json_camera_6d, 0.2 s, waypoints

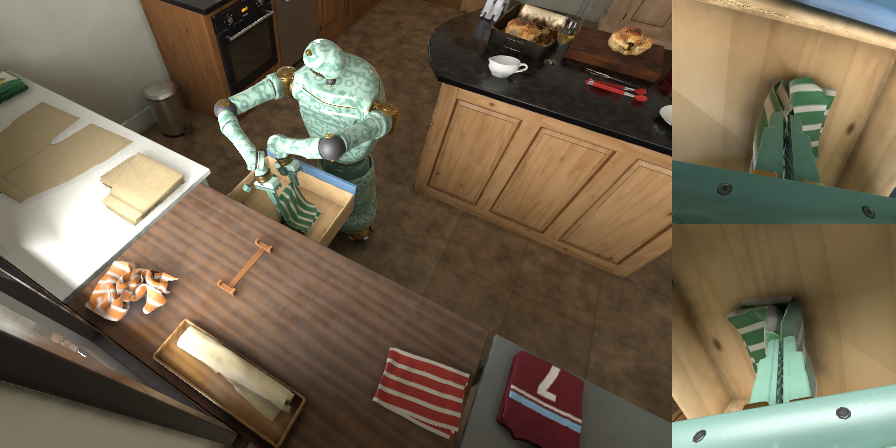R -257 -99 1494, 25 70 67, -81 -22 54, 2. L -181 -182 1573, 26 69 67, 81 22 -54, 4. Base. Camera 1920, 2 -58 -81
{"right": {"position": [-0.257, -0.099, 1.494], "rotation": [-0.526, 0.680, -0.511, -0.812, -0.224, 0.539], "gripper": 0.002}, "left": {"position": [-0.181, -0.182, 1.573], "rotation": [0.526, -0.687, 0.501, 0.810, 0.225, -0.542], "gripper": 0.004}, "base": [0.000, 0.000, 0.000]}

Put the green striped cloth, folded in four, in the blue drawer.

{"right": {"position": [-0.259, -0.100, 1.497], "rotation": [-0.527, 0.681, -0.509, -0.812, -0.227, 0.537], "gripper": 0.000}, "left": {"position": [-0.183, -0.183, 1.576], "rotation": [0.526, -0.688, 0.500, 0.811, 0.229, -0.539], "gripper": 0.000}, "base": [0.000, 0.000, 0.000]}
